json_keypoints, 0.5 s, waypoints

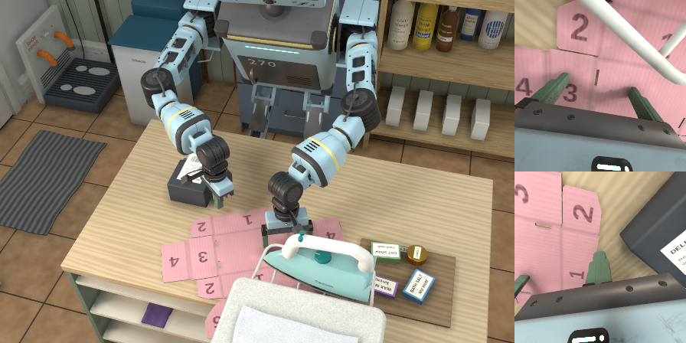R 614 -57 44, 3 0 -100, -65 -76 -2, 0. L 699 171 16, 18 7 -98, 37 -93 0, 109. Base. Camera 1644 390 1363, -65 -20 -73, -26 97 -4
{"right": {"points": [610.1, -56.7, 164.1, 620.3, -49.0, 44.4, 607.3, -64.2, 44.0]}, "left": {"points": [677.8, 162.6, 134.2, 722.9, 110.9, 16.4, 675.5, 231.1, 16.4]}, "base": [0.0, 0.0, 0.000]}

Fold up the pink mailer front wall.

{"right": {"points": [586.2, -29.6, 146.0, 594.9, -25.5, 25.9, 577.3, -35.0, 26.0]}, "left": {"points": [678.5, 162.3, 122.4, 723.0, 110.7, 4.3, 675.4, 231.3, 4.8]}, "base": [0.1, 0.1, 0.000]}
